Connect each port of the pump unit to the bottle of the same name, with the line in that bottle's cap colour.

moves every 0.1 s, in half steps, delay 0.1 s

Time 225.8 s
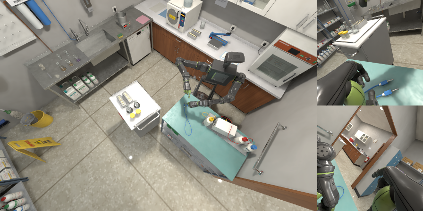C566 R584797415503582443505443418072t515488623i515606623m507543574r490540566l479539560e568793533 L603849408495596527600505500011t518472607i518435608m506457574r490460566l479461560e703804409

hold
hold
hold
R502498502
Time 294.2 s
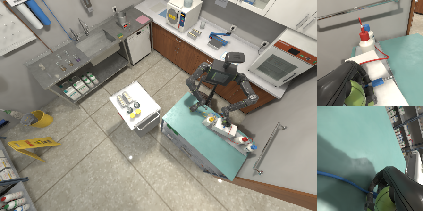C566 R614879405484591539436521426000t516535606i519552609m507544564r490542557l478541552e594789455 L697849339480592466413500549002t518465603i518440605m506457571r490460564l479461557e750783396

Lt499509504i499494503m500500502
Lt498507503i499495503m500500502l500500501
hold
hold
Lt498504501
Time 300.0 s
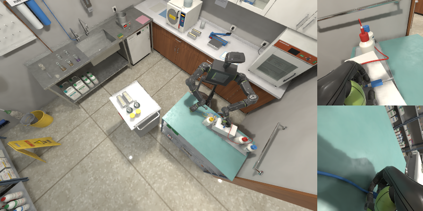C566 R614879405484591539436521426000t517535606i519552609m507544564r490542557l478541552e594789455 L696848338480592466413500549011t517472607i517434608m506457575r490460566l479461559e750783396

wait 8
Lt499502500
hold
hold
hold
Lt500501501
hold
hold
hold
hold
hold
hold
Lt499501501
hold
Lt499499501i500502500
Lt500496500i501505500
L500498502t500496500
Lt500496500i500505500
Li500505500
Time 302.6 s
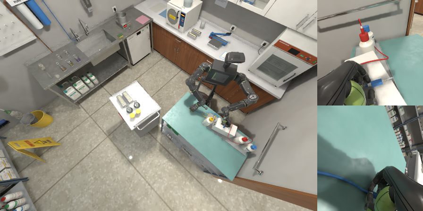C566 R614879405484591539436521426000t517535606i519552609m507544564r490542557l478541552e594789455 L696848338480592466413500549007t518469606i518438608m506457575r490460566l479461559e750783396

Lt500498500i500505500
Lt500503500i501505500
Li501505500
Lt500498499i500502499m500500499
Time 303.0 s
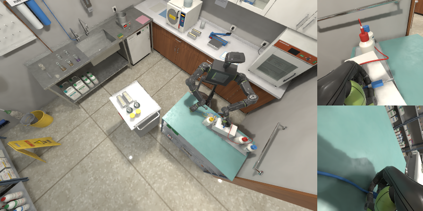C566 R614879405484591539436521426000t517535606i519552609m507544564r490542557l478541552e594789455 L696848338481592466413500549002t518467606i519444608m506457575r490460566l479461559e750783396

Lt501493498i501503497m500500497r500499498l500499498
Lt501492497i501504496r500500497l501500497
Lt500496499i500503499m500500497l501500497
Lt500497499m500500497r500500497l501500498
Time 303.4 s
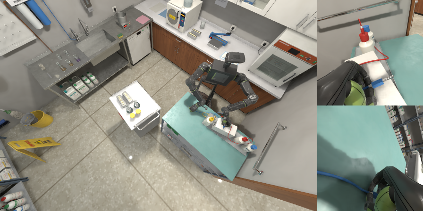C566 R614879405484591539436521426000t517535606i519552609m507544564r490542557l478541552e594789455 L696848338481592466413500549000t518465605i519446606m507457572r491460564l479461558e750783396

Lt500496499m500500497r499500497l500500498
Rt502504500i501495498 Lt501494498i501505498m500500497l500500498
Rt502492512i498509511m500500502r500499502l500500502 Lt501493497i501506497m500500497r500500497l500500498
Rt498470519i495537518m499499507r500499504l501499505 Lm500500497l500499498
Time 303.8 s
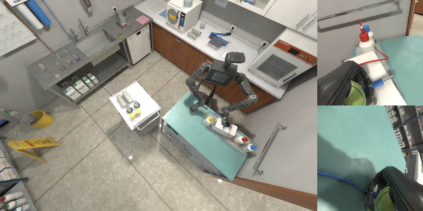C566 R614879405484591539436520426000t517535606i519552609m507544564r490542557l478541552e594789455 L696848338481592466413500549000t518465606i519446607m507457569r490460561l479461555e750783396

Rt498457513i495552513m499499506r500498507l500499504 Lm500500497r500499497l500499498
Rt499467505i497557507r500499506 Lm500500497l500499498
Rt499481498i498562498m500500502r500499505l500500502 Lm500499498
Ri500564492m500500502r500500502 Lm500499498r500499499l500499499
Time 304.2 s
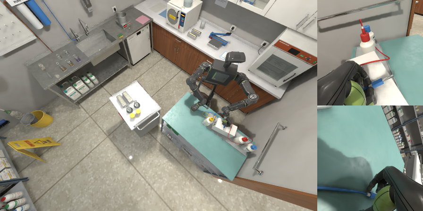C566 R616875404484591538436520425041t516495625i517559623m506543570r490540564l478540556e594788455 L697848339480592466413500549000t518465606i519447607m507457565r490459557l478460552e750783396

Ri501564488m500500502l500500502
Ri503563485m500500502 L494500496
Ri505559483m500500502 Lm500499500r499498499
Ri509541483
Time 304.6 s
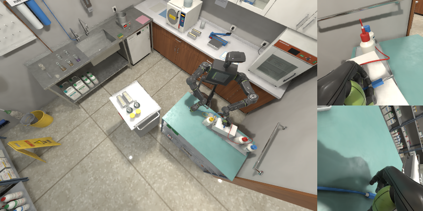C566 R615874404483592536436517425064t515488623i512592624m506543572r490540566l478540559e594787455 L697848339480592466413500549000t518465606i519447607m507456563r490459556l478459551e749783396

Ri512510494l501499501
Ri512495505
Ri511487511
Ri511480515
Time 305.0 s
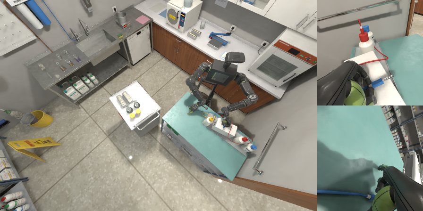C566 R614877404482592536435517426085t515488623i512633606m506543574r490540566l479539560e594789455 L696848338480592466413500549000t518465606i519447607m507455563r490457556l478459551e749783396

Ri510473517
Ri509468517
Ri509464516
Ri509464515
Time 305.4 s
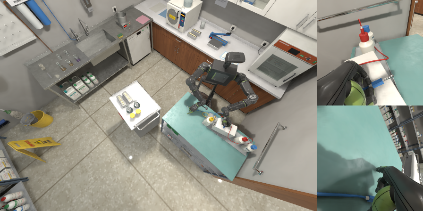C566 R613877403482592535435515426082t515488623i514627612m506543574r490540566l479539560e594788455 L696848338481592466413500549000t518465606i519447607m507455563r490457556l478459551e750783396

hold
hold
hold
hold
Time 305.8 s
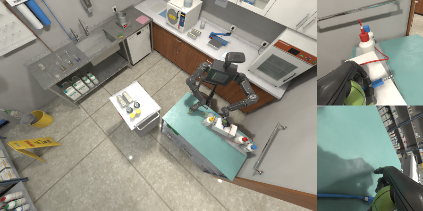C566 R613876403481592534435514425078t515488623i515619617m506543574r490540566l479539560e594788455 L696848338480592466413500549000t518465606i519447607m507455563r490457556l478459551e750783396

hold
hold
hold
hold
Ri509472510
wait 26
R507520517 L500496502
R507514517 L502492504
R509504517i508472510 L503484510
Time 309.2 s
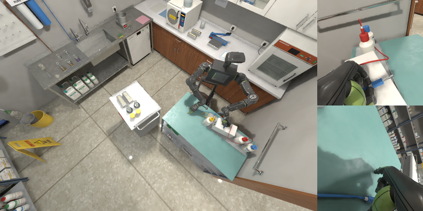C566 R613876403481592534435514425078t515488623i515619617m506543574r490540566l479539560e594788455 L696848338481592466413500549000t518465606i519447607m507455563r490457556l478459551e750783396

R509490515 L510474521
R513474513511496493500 L519470532502498502500e528478506
R521456508504488494500i503486504 L530474547504498502500e539474509
R532438499498480498500i497503499 L537482559504498502500
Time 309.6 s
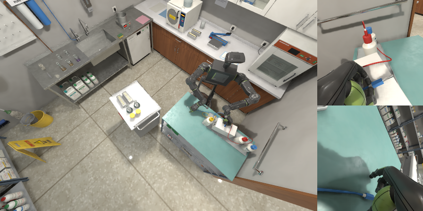C566 R615872404482591537436518425066t515488623i523595627m506543574r490540566l479539560e594785456 L698844342480592466413499549000t518465606i519447607m507455563r490457556l478459551e754780397

R551430494494472501500i494511497 L539486563506498504500t500492497i501507497
R565428491490468503500i493512497 L541488560506498504500t501491496i502508496
R567432492488466505500 L546494554506498504500t501489495i502510495
R565438491490464505500i498503499 L550498548508498505500t502488493i502511493e559498517
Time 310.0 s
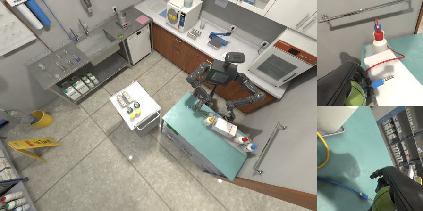C566 R625858403475593528453513413070t515488623i517603625m506543574r490540566l479539560e595776457 L707840355478592469412495547000t517464606i520447608m507455563r490457556l478459551e766777400

R565442491490464503500 L559502541511496507500t502487493i501511493e568498524
R565442493488464503500 L563506533513496509500t502486492i502512492
R565442493488464503500 L566512526513496509500
R563440491488464503500 L565520515513496509500
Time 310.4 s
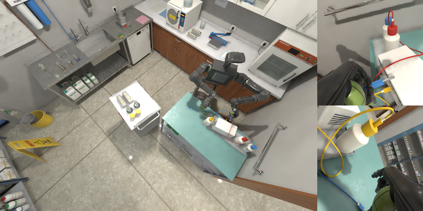C566 R639845400466593511478504403071t515488623i515605624m506543574r490540566l479539560e600768457 L719841364473593475412486545000t517464606i519447608m507455563r490457556l478459551e781777405

R561444491488466503500 L558532505513494511500
R561448489488466503500 L550546498515494511500
R560458483488464503500 L537556491517494511500
R558470479488464503500 L523558488515496511500
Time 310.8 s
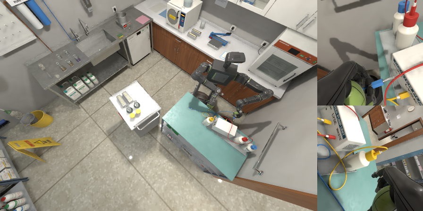C566 R653832397463593492505494400071t515488623i515605624m506543574r490540566l479539560e604762457 L732849366466593484412474539000t517463606i520447608m507455563r490457556l478459551e794784412

R548480476488466505500 L511552489509498507500
R542490475488464505500 L503544492504498502500t502486492i502513491e495510494
R540498473488464503500 L499538494502498502500e489504491
R539504471488464503500 L497532494502498502500e489508491
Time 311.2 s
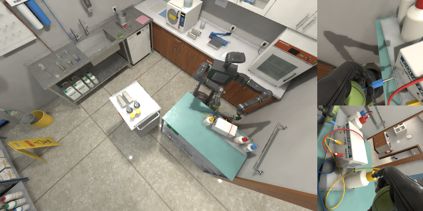C566 R665828390464590474533486407071t515488623i515606624m506543574r490540566l479539560e607762455 L736861364461591490412466534000t517463606i520447608m507455563r490457556l478459551e796788412

R539510467488464503500 L496522498502500502500
R539512465488464503500 L498510500
R539516463488464503500
R537518461488464503500
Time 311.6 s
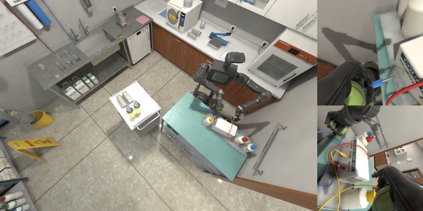C566 R675830382471586457557479421071t515488623i515606624m506543574r490540566l479539560e608766452 L735866362459591491413464533000t517463606i519447607m507455563r490457556l478459551e795790411

R531518460488464503500
R527520460488468503500 L498498502
R523522462492478501500
R521524462496488502500
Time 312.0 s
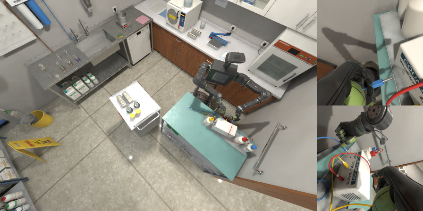C566 R683834372482581443576475440071t515488623i515606624m506543574r490540566l479539560e609773448 L735867362459591491413464534000t517463606i519447607m507455563r490457556l478459551e794790411

R517526461496494500500
R513528461
R507526464
R502522470
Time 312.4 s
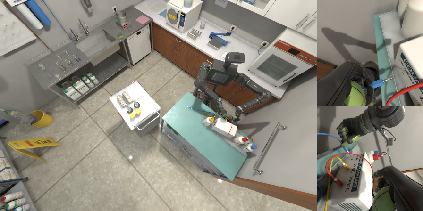C566 R687840363485579441580474446071t515488623i515606624m506543574r490540566l479539560e615780444 L735867362459591491413464534000t517463606i519447607m507455563r490457556l478459551e794790411

R501516482
R501508490500500500500
hold
R500498502
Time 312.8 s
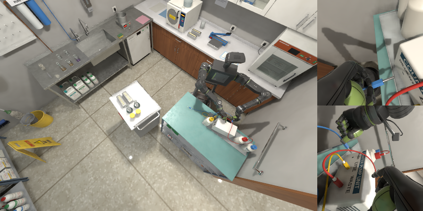C566 R688845357485579441580474446071t515488623i515606624m506543574r490540566l479539560e618784442 L735867362459591491413464534000t517463606i519447607m507455563r490457556l478459551e794790411

hold
hold
hold
hold
R498498504
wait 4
R498496504
hold
L498498500502500498500
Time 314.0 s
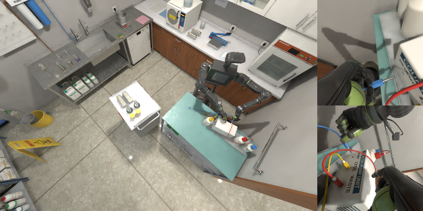C566 R688844357485579441580474446071t515488623i515606624m506543574r490540566l479539560e618784442 L735867362459591491413464534000t517463606i519447607m507455563r490457556l478459551e794790411

L497498492506502497500
L497500486508504495500
L497500484511504493500
L497498490
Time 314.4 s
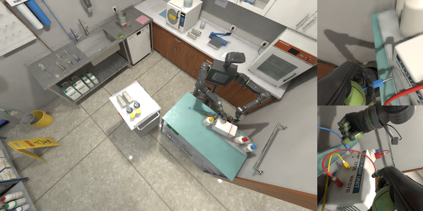C566 R688844357485579441580474446071t515488623i515606624m506543574r490540566l479539560e618784442 L735867360462592497412465533000t517463606i519447607m507455563r490457556l478459551e792790409

L496496498502502498500
hold
L500496504
hold
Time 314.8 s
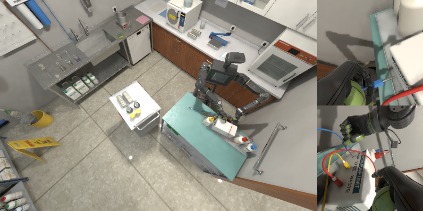C566 R688844357485579441580474446071t515488623i515606624m506543574r490540566l479539560e618784442 L735867359463593500412466533000t517463606i519447607m507455563r490457556l478459551e790789408

hold
hold
L498496502
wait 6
L498496500
L496496498
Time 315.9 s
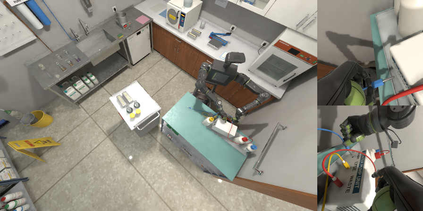C566 R688844357485579441580474446071t515488623i515606624m506543574r490540566l479539560e618784442 L735867359463593499412466534000t517463606i519447607m507455563r490457556l478459551e790789408

L492496497
L492496495
L493496493
L493496493
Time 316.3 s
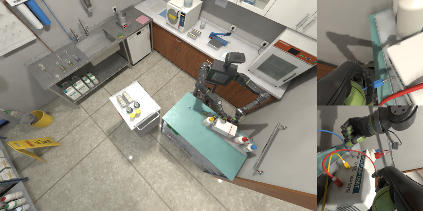C566 R688844357485579441580474446071t515488623i515606624m506543574r490540566l479539560e618784442 L734867357463593499412466533000t517463606i519447607m507455563r490457556l478459551e788789407

L493496491
L493496491
L493498491
L493498491
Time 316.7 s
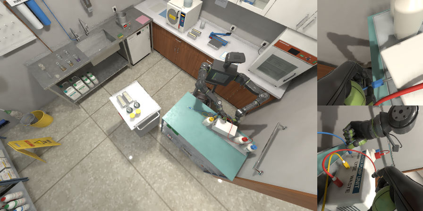C566 R688844357485579441580474446071t515488623i515606624m506543574r490540566l479539560e618784442 L732867355463593500412465533000t517463606i519447607m507455563r490457556l478459551e786789406

L491496489
L489496489
L489496489
L491496491
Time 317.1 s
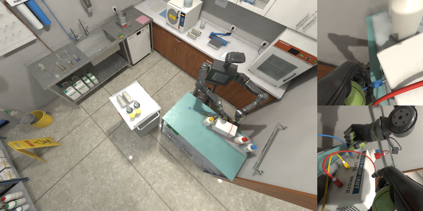C566 R688844357485579441580474446071t515488623i515606624m506543574r490540566l479539560e618784442 L731867353463593500412466533000t516463606i519447607m507455563r490457556l478459551e784790405

L493494493
hold
hold
L494494496
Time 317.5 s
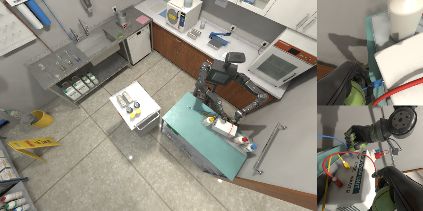C566 R688844357485579441580474446071t515488623i515606624m506543574r490540566l479539560e618784442 L731867352464593500412466533000t516463606i519447607m507455563r490457556l478459551e784790404

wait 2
R502498502502502498500
R506498502506504495500
R512498503511508489500
R518500503515512483500e523490494
